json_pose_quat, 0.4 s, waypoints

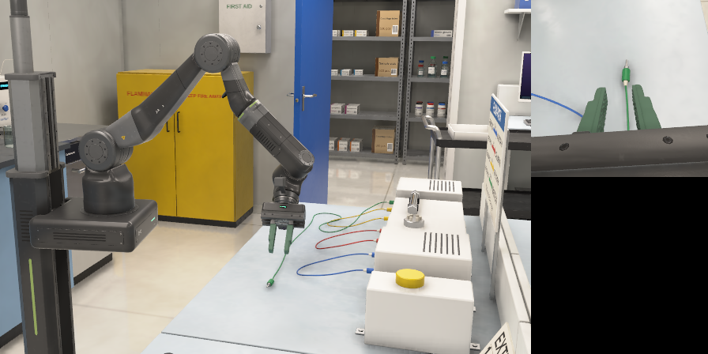R 577 -206 76, -5 -73 -68, -100 7 0, 28. Base. Camera 702 -1670 598, -11 97 -22, 99 11 1
{"arm": {"position": [0.577, -0.206, 0.076], "rotation": [0.293, 0.627, -0.669, 0.271], "gripper": 0.028}, "base": [0.000, 0.000, 0.000]}

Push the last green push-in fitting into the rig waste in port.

{"arm": {"position": [0.566, -0.228, 0.064], "rotation": [0.305, 0.594, -0.699, 0.257]}}
